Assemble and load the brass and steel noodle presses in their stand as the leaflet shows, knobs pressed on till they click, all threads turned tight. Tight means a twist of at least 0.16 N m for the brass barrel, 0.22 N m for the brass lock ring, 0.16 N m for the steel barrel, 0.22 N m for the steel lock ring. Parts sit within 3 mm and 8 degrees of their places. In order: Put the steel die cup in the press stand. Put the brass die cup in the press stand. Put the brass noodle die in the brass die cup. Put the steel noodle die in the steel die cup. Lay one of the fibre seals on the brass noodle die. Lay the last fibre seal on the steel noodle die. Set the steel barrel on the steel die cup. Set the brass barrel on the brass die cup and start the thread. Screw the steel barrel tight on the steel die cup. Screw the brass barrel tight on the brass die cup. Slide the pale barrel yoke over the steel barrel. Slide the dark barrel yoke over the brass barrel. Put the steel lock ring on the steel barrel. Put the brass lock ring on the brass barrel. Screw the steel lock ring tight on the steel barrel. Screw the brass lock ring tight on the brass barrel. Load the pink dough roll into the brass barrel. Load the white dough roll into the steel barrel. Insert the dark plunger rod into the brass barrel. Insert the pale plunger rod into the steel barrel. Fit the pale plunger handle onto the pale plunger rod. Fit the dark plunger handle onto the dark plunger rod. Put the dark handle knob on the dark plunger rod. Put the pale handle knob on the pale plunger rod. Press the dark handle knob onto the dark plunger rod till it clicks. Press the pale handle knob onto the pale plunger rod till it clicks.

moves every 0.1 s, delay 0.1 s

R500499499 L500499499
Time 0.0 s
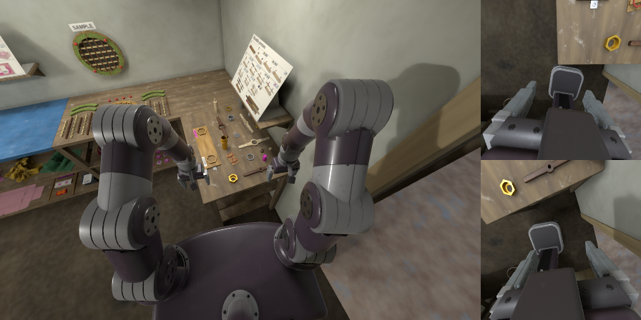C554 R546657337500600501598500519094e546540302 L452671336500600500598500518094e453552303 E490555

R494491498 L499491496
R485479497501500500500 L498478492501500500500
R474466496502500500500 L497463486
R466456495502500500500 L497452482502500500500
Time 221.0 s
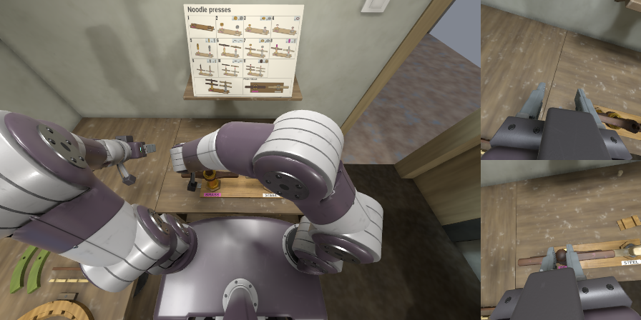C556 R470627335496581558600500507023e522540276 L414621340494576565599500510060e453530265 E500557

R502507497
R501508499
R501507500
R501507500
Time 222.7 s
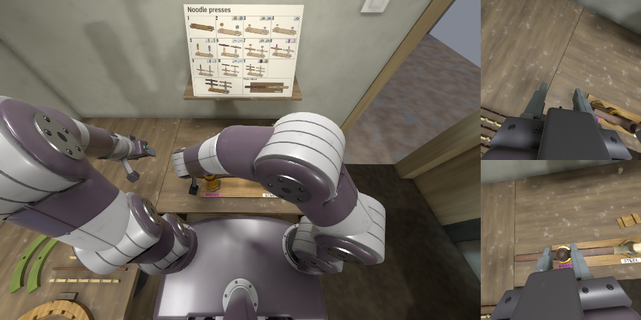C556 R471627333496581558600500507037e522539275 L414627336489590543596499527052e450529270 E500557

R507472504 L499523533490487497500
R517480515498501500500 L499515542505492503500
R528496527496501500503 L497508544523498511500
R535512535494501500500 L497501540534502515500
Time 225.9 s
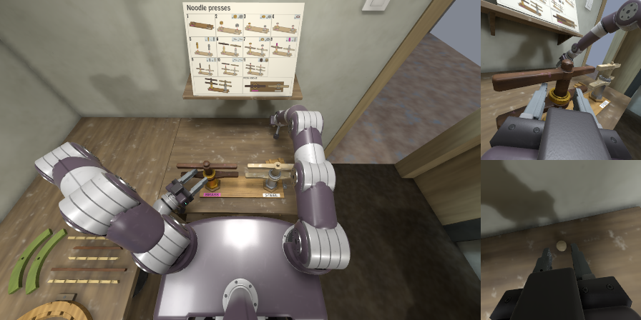C557 R554674432501576565600500498040e553590338 L464646326565503576576500435052e405580296 E500557

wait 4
L500499499
R500499499
hold
L500499499
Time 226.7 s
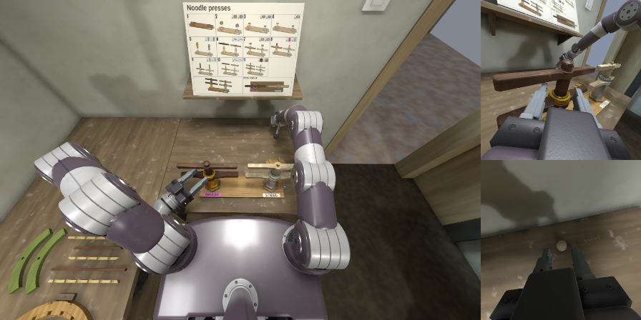C556 R554674432501576565600500498040e553590338 L464646326565503576576500435052e405580296 E500557

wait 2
R501503503
R501511509
R502515511
R501513510
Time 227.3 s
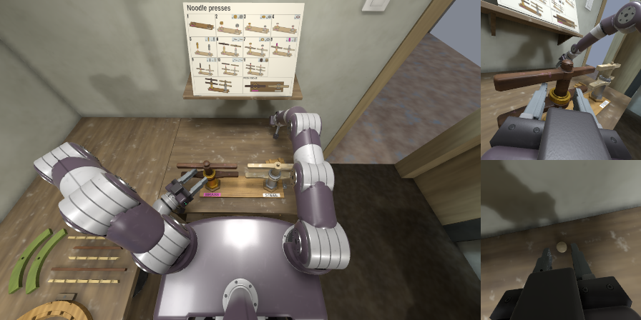C556 R554676434501576565600500498040e553594339 L464646326565503576576500435052e405580296 E500557

R501508508
R500506505
R501503503
R501501501
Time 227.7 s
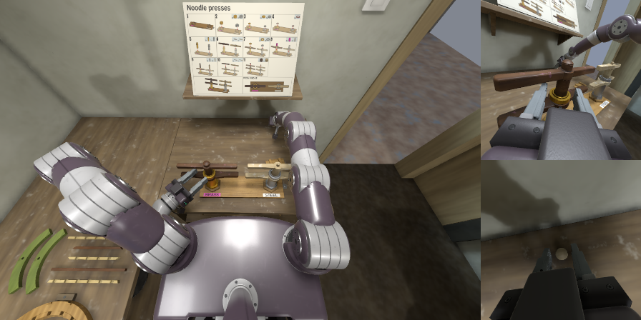C556 R554681438501576565600500498040e553602340 L464646326565503576576500435052e405580296 E500557

hold
hold
hold
R500499499500500500473
hold
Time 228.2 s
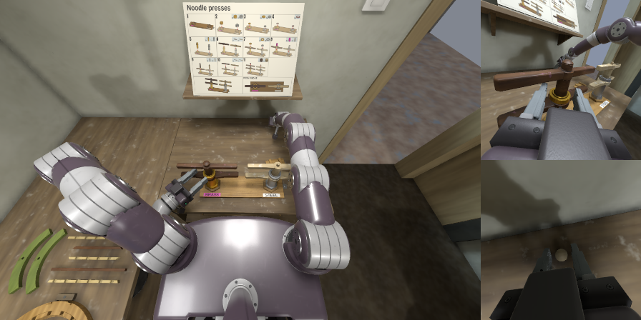C556 R554681438501576565600500498040e553604340 L464646326565503576576500435052e405580296 E500557

hold
hold
hold
hold
R500491497
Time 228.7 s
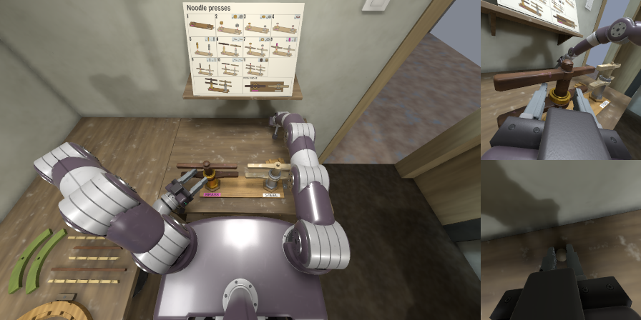C556 R554681438501576565600500498023e553604340 L464646326565503576576500435052e405580296 E500557

R501483494
R501481486500501500500
R502483477500502500500
R502484473499503500500
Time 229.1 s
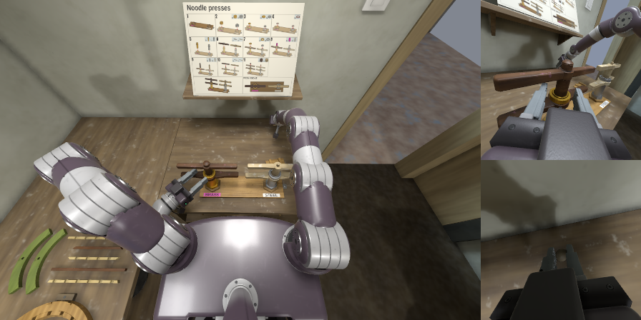C557 R554676434502575566600500497023e553596339 L464646326565503576576500435052e405580296 E500557

R502486473499504500500
R501489474499505500500
R500490473500506499500
R501490471500506499500e495490475
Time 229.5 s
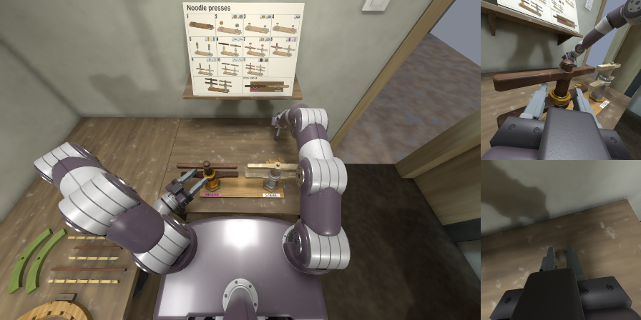C557 R555671424505576565600500492023e553584334 L464646326565503576576500435052e405580296 E500557

R502489471500506500500
R502484463500508500500
R502477449499512500500
R501470442499515500500 L500499498
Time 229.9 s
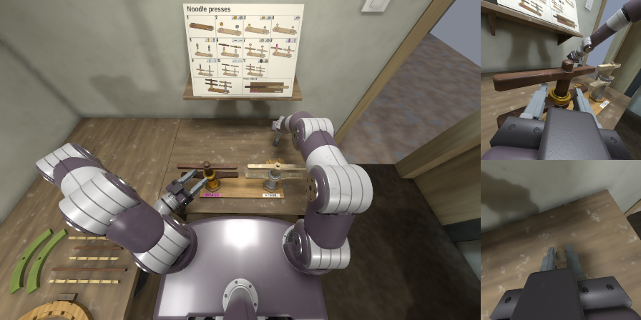C557 R556665409512575565598500481023e551580320 L464647326565503576576500435052e405581296 E500557

R500469442499516500500
R498467445499517499500
R497465447498517499500
R495463447498518500500
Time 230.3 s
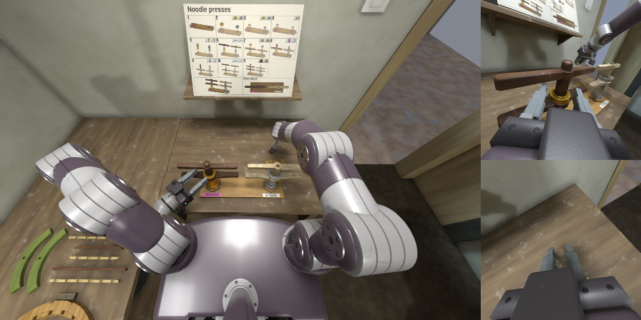C556 R556651386527575561591500459023e548569298 L464646327565503576576500435052e405581297 E500557

R493462447499517500500
R490462447499517500500
R488463446498517500500
R486465447499516500500
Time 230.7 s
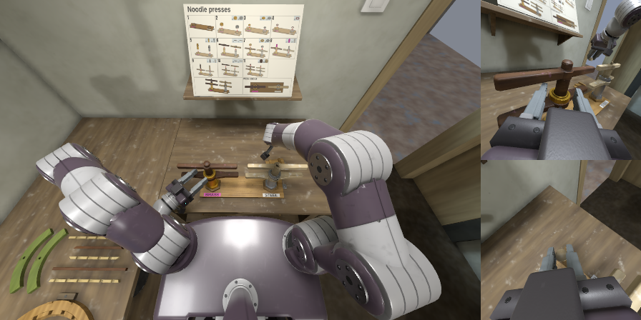C556 R552636363540576552579501439023e545553283 L464646327565503576576500435052e405581297 E500557

R483470446499515499500
R483478450499513499500
R485485457499510500500
R490494471499506500500
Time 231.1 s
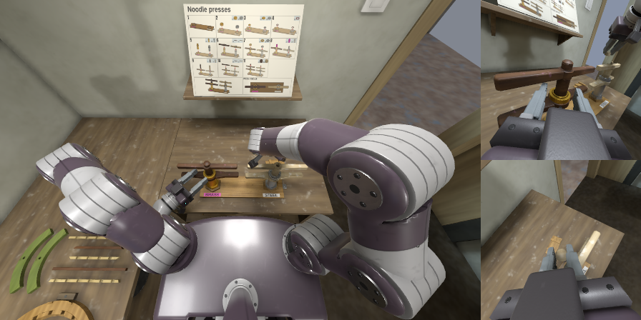C556 R545625341549575544566501425023e545540272 L464646327565503576576500435052e405581297 E500557

R494502483
hold
R500501497
hold
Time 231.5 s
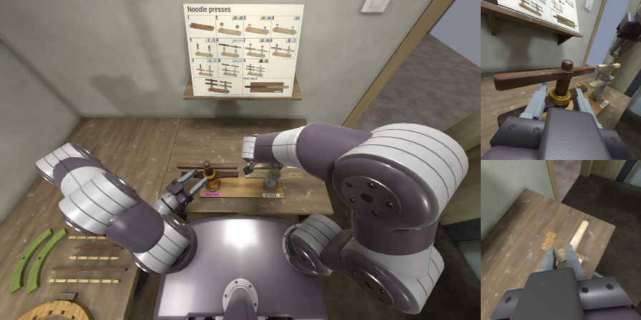C556 R543626334551576541563500423023e545538269 L464646327565503576576500435052e405581297 E500557

hold
hold
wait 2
R498507497498500502500
R496514495497500504500
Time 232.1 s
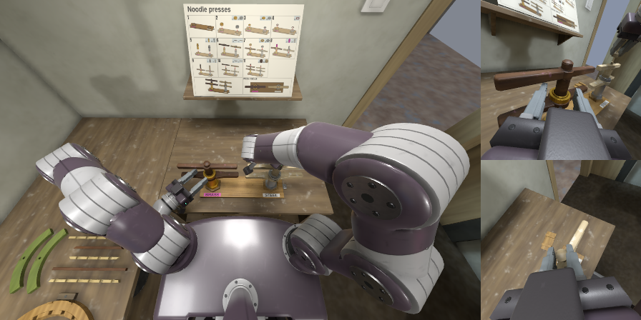C556 R543626334551576541563500423023e545538269 L464646327565503576576500435052e405581297 E500557

R497514496
R499510499
R500508500500500501500
R501507499
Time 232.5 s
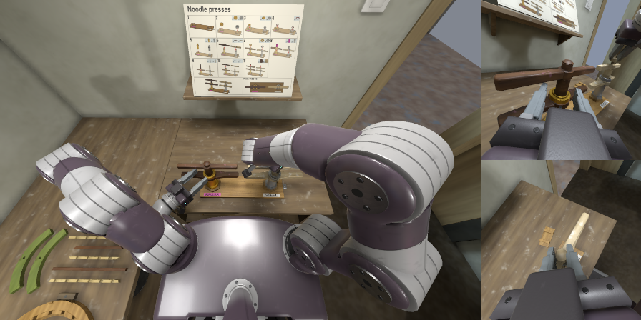C556 R541631333548578539563499423023e543539271 L464646327565503576576500435052e405581297 E500557

R501504499
hold
hold
R501500499500500500514
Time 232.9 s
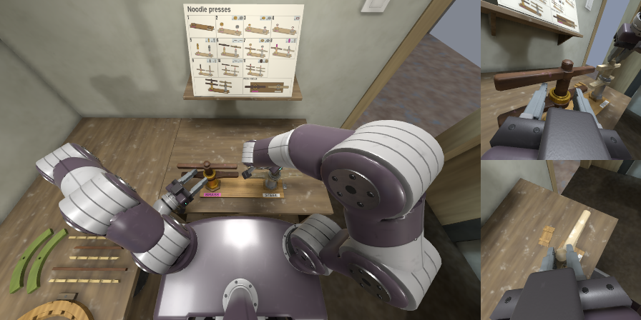C556 R541633333548579539563500423023e543539272 L464646327565503576576500435052e405581297 E500557

hold
hold
hold
R501497500
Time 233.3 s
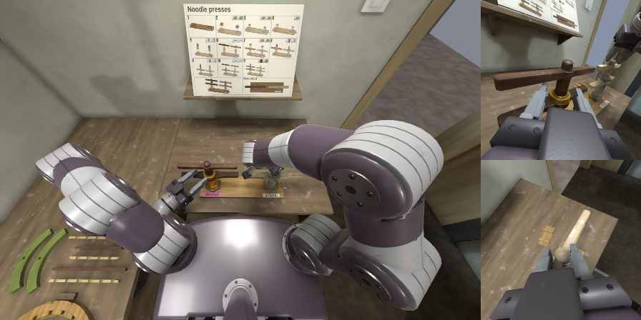C556 R541633333548579539563500423037e543539272 L464646327565503576576500435052e405581297 E500557

R500488500
R496478500499498501500
R479474501498491502500
R459476502496485504475
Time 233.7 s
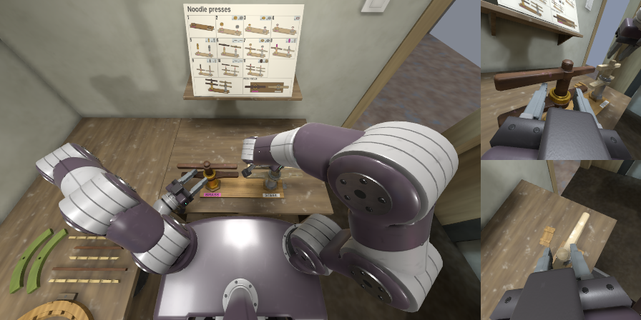C556 R541628333547579539564500423037e545538270 L464646326565503576576500435052e405581297 E500557

R442482503494479505500
R432488505492474506500
R428493504491472506500
R428495503490471506500
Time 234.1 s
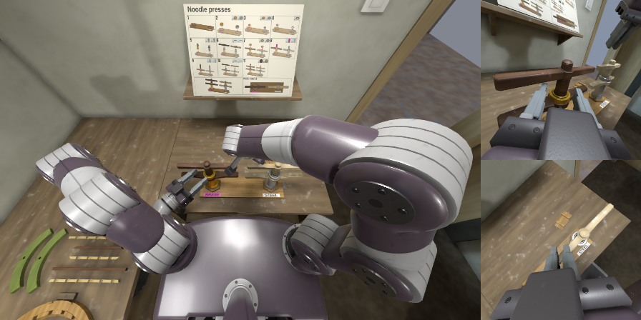C556 R518620334530585544584499445012e543535269 L464646327565503576576500435052e405581297 E500557

R427498502489471505500
R429501502489472504500
R435505501491475503500
R445510500493480503500
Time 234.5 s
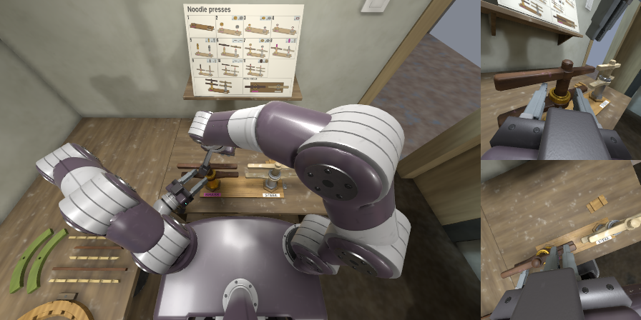C556 R487619335508592537599498484012e532537276 L464646327565503576576500435052e405581297 E500557

R465515500495486502500
R482517500497492501500
R494511499499496501500
hold
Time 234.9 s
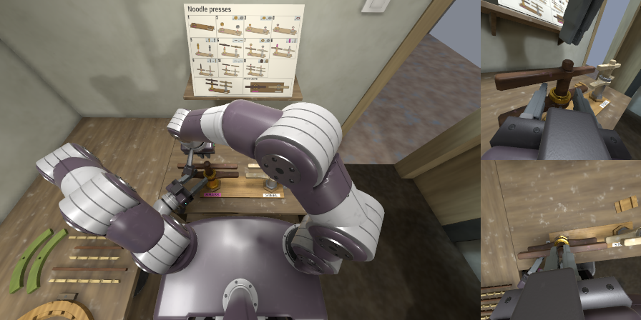C556 R471624335500595531600499505012e522541282 L464646326565503576576500435052e406581297 E500557

hold
hold
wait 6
R502500500
hold
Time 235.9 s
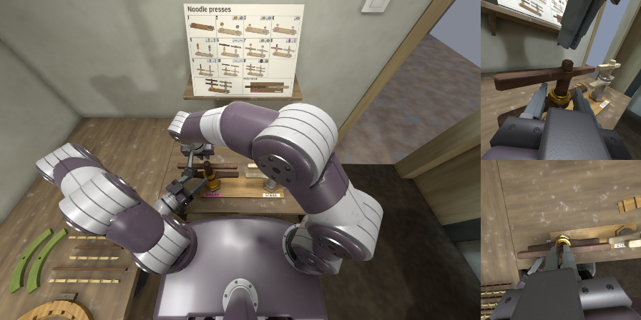C556 R470625335498595531600500507012e522542282 L464646326565503576576500435052e405581297 E500557

hold
hold
R501503498 L509501505
R502507498 L517502511
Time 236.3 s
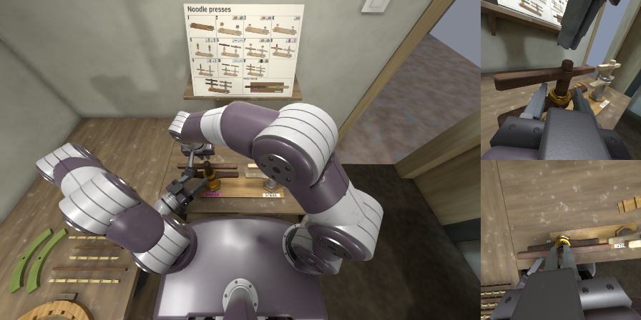C556 R470626335498595531600500507012e522542282 L464646327565503576576500435052e405581297 E500557

R502509499 L519502514500500501500
R502507499 L516501514
L512500511
L508499507
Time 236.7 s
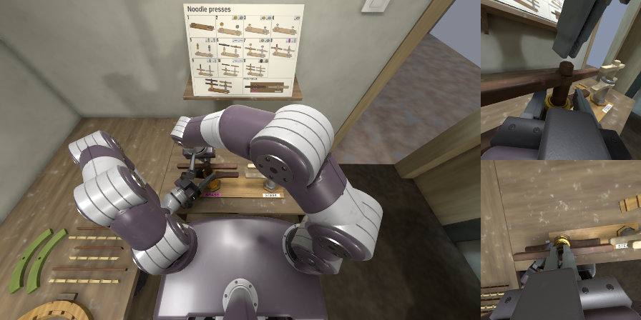C556 R471629334499595531600499507012e521542282 L471647333565503575576500434052e415582307 E500557

L504499503
hold
hold
L502499499500500500467
hold
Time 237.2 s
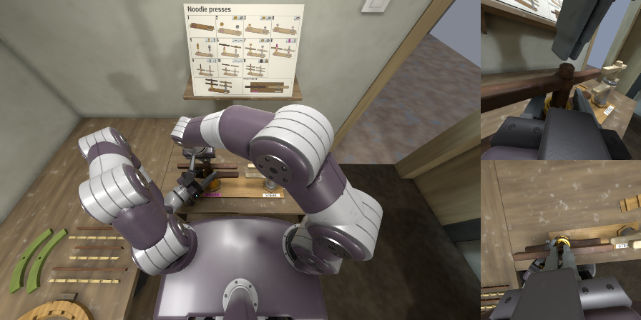C556 R471629334498595531600499507012e521542282 L472647334565503576576500435052e419582311 E500557

hold
hold
R501500499 L501499499
R501502499 L501498499
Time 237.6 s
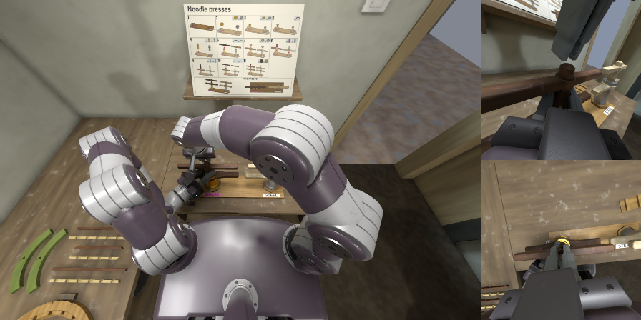C556 R471629334498595531600499507012e521542282 L473647334565503576576500435029e419582311 E500557

R501505499 L501497499
R501506499 L501497499
R501506499 L501496499
R502507499
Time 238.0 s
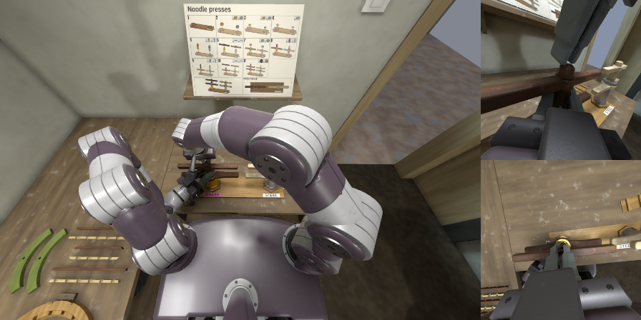C556 R471630334498595531600500507012e521543282 L473647334565504576576500435029e419582311 E500557

R502508499 L501495499
R502508498
hold
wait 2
R502504498 L502496500
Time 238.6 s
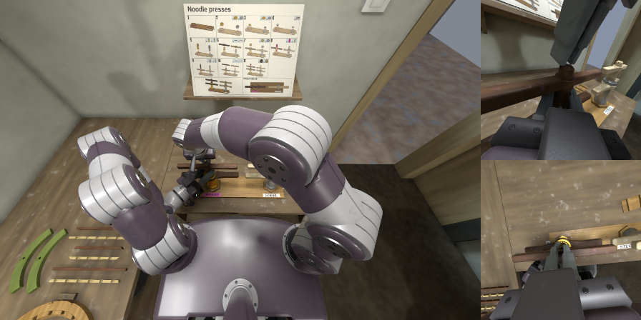C556 R470631334498595531600500507012e521543282 L472647334565504576576500435029e419582311 E500557

R502500498 L502498500
R502498499 L501500500
R501496499500500500528 L501501499
L501501499
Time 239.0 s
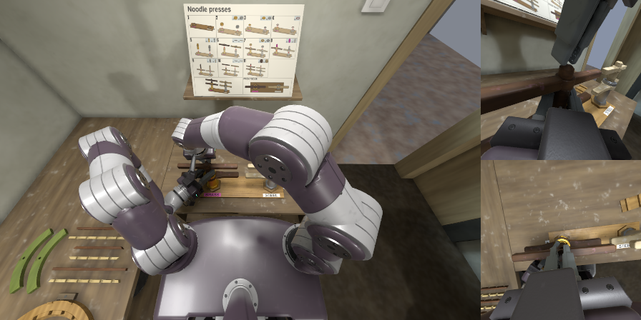C556 R471630334499595531600499507012e521543282 L473647335565503576576500435029e419582311 E500557

hold
hold
hold
R502504497
R502508495
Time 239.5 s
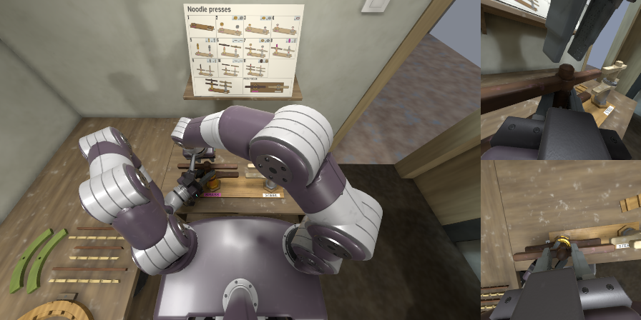C556 R471630334498595531600500507040e521543282 L473647335565503576576500435029e419582311 E500557

R501508495
R501507496
hold
hold
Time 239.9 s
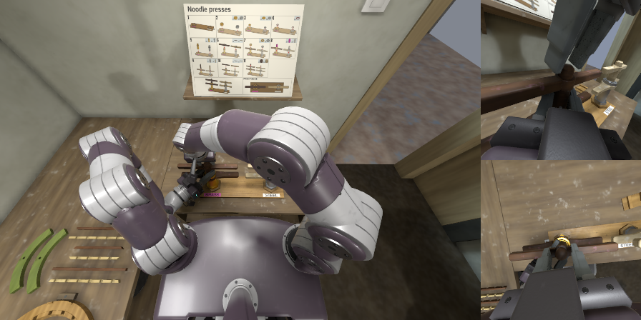C556 R471633333498595531600500507040e520543282 L473647335565503576576500435029e419582311 E500557

hold
R501499499500500500473
hold
hold
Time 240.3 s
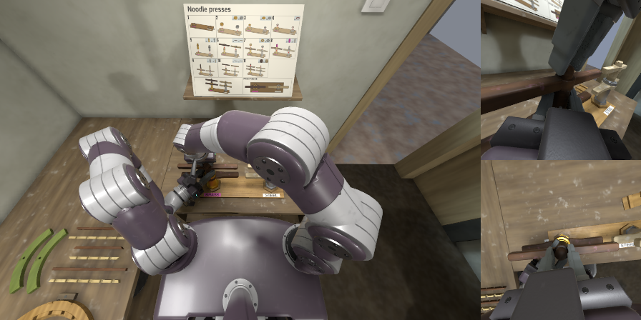C556 R471633333498595531600500507023e520543282 L473647335565503576576500435029e419582311 E500557

hold
hold
R502498499
R502497499
R501496499
hold
R501496499
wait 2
R501498499 L501500499500500500521
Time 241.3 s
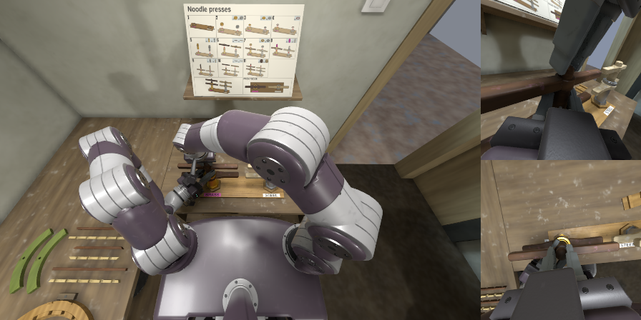C556 R471633333498595531600500507023e520543282 L473647335565503576576500435029e419582311 E500557

R501500499500500500514 L499500498
L493500492500501500500
R502498498 L487498486
R502490498 L482497483500502500500
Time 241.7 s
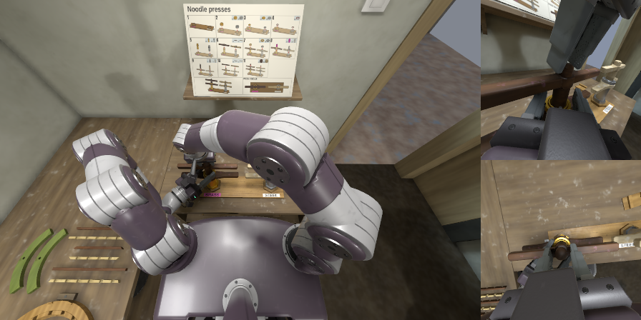C556 R471633333498595530600500507037e520543282 L470647332566503575575500434050e416582309 E500557

R506481500500501500500 L479497481
R522479504499502500500 L468496479499500501500
R540482508498503500515 L456494479497495502500
R555489510498504500500 L444492488494486504500
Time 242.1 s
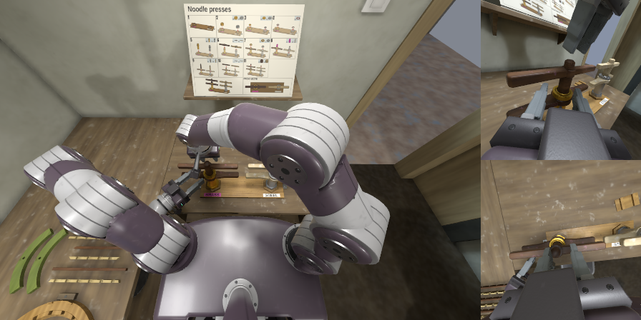C556 R477626334499596530600500505037e525541281 L459646324566505575575500434050e404579293 E500557

R564496512498506500500 L436490500491477506462
R568501513498506500500 L434489516489470507500
R568504513497507499500 L436489530488465505500
R567506514497507499500 L446490543490464503500
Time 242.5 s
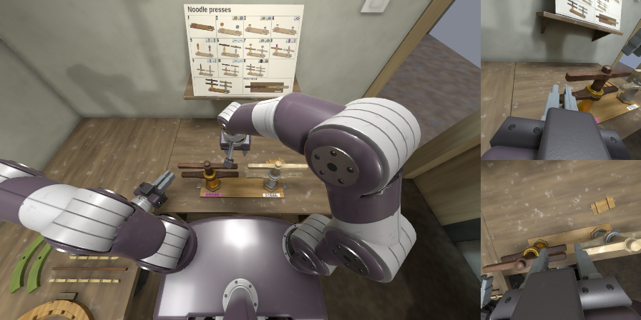C556 R503625340500596527600501497052e538536278 L431642327534521592594500465012e402564276 E500557

R568507514497507499500 L456491553492464502500
R567507513497507499500e515496505 L469493558493467502500e531487528
R567507513498507499500e507498505 L479493558494470501500e558483546
R567509512498507499500 L485494555491472499500
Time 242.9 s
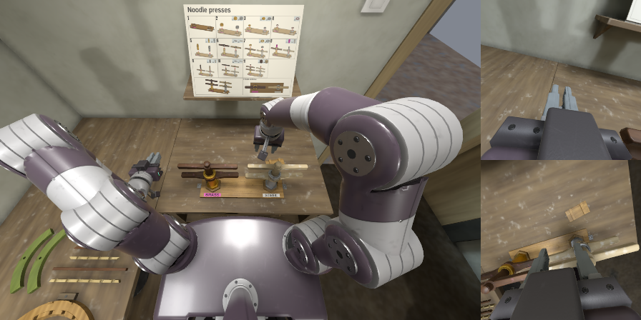C556 R530629346502598522599501487052e545535278 L413640349489532594599500512012e419554290 E500557

R567510513498507499500 L491494545488476497500
R566510512498507499500 L497496526486485495500
R566511512498506499500 L504498510483493494500
R566512511498506499500 L511499498477499491500
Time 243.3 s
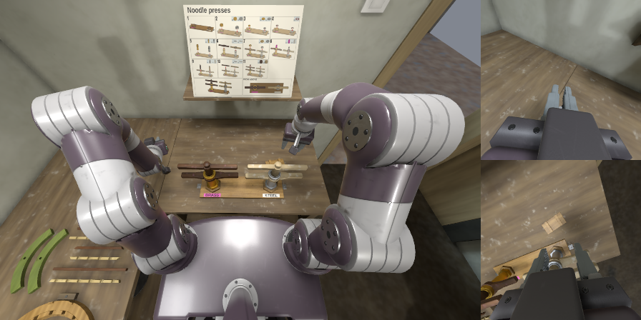C556 R558633352503598518598501478052e552537284 L410639365467549580592500539012e438547299 E500557

R563512511500506499500 L519499493471503488500
R550509511509505496500 L523499490470505489500
R535505511518505492500 L524498489473505491500
R528503510524506490500 L524498488474505491500
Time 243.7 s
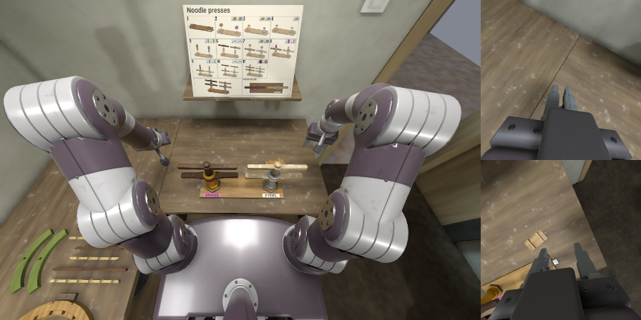C556 R579637357505598521596501472052e560541291 L416639363477577559593500536012e444538292 E500557

R529502511530506489500 L531497487471506490500
R533501513535507486500e506506496 L540495486470507490500e504502507
R532500511534506485500 L550490485479507494500e515499502
R526499506531504486500 L558488485492506498500e521492489
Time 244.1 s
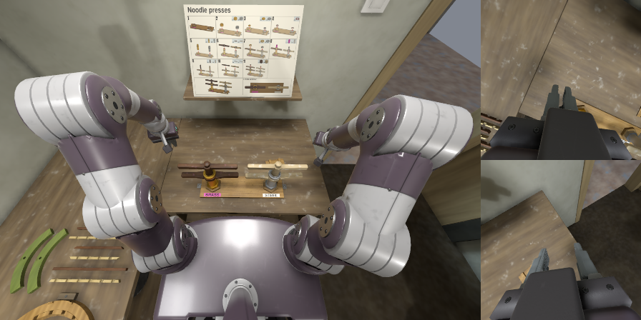C556 R594638363526574562592500462052e562541288 L432637357494598521596500527012e448537293 E500557

R515497501526502489500 L563486484500505499500e523489481
R506497494521499491500 L564486484502505499500e522491478
R497499477517491492500 L564487485502506499500e520494480
R490502458515481494500 L563488486502506499500e517496483
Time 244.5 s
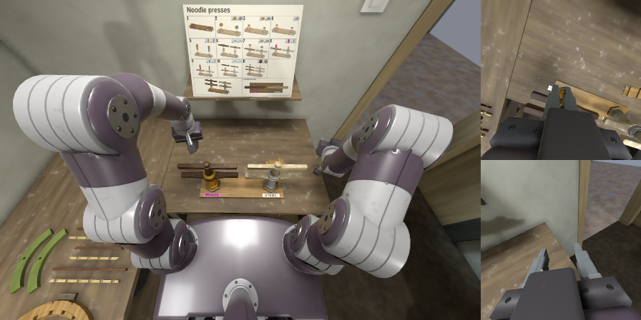C556 R599638363534545583592500462052e566548291 L458631352495598520598501519012e457533286 E500557

R482503444512474498500 L565488486502507499500e517496486
R477504439509470501500 L565488486503507499500e516498490
R468506440508467501500 L565489486503507499500e516499493
R458507442509464502500 L565490486502507499500e518501495
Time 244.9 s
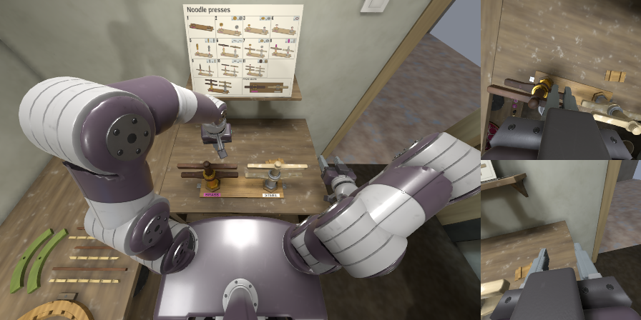C556 R592639340501531595600499499052e580553281 L486626347496597525599501510012e464531280 E500557

R446508454511462503500 L564491486502507499500e520503499
R435510465512462505500 L565491486502507498500e522504500
R432509479512465506500 L565492486502506498500e525506503
R434508489510469507500 L564495486502506498500e528508504
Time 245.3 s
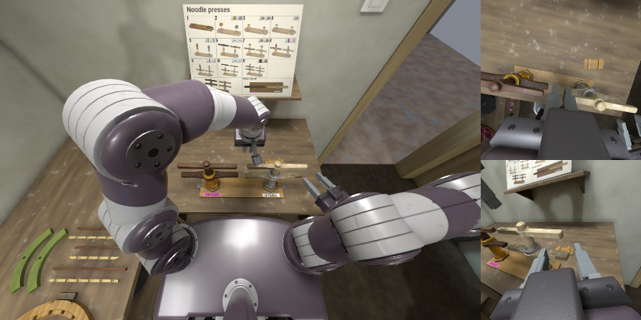C556 R569643322452515586587500549052e595565271 L513622341499596528600501501012e472532280 E500557

R446506499507479506500 L558501488502505498500e529510505
R460504507504488503500 L550506490502504499500e529512506
R473502511501494501500 L534511493501503499500e523510505
R481501512 L518515496
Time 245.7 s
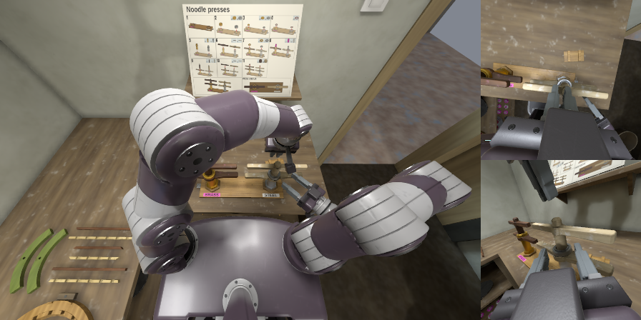C556 R549646323430504571571499570052e597576283 L536622336500595531600502495012e485536281 E500557

R489500508 L507511498
hold
L500500499500501499500
hold
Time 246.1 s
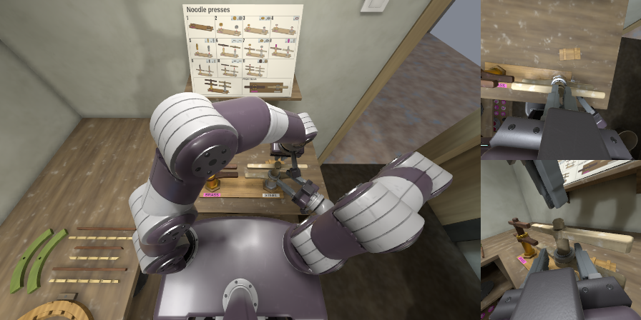C556 R545646326429504570570500571052e594576289 L539626336501595531600501494012e489539283 E500557

hold
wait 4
R497499500 L498500499
hold
hold
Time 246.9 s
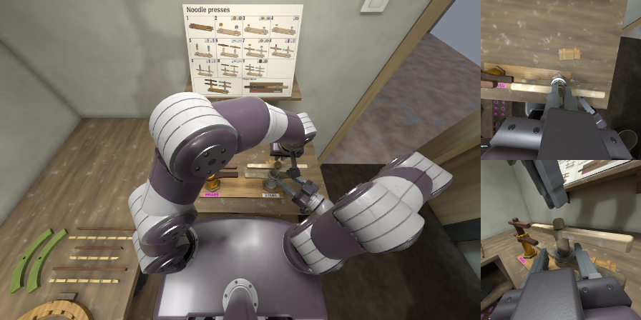C556 R545646326429504570570500571052e594576289 L539627336502595531600500494012e489539283 E500557

hold
R494501507 L499503500
R489503515 L500507500
R486503518 L499508500
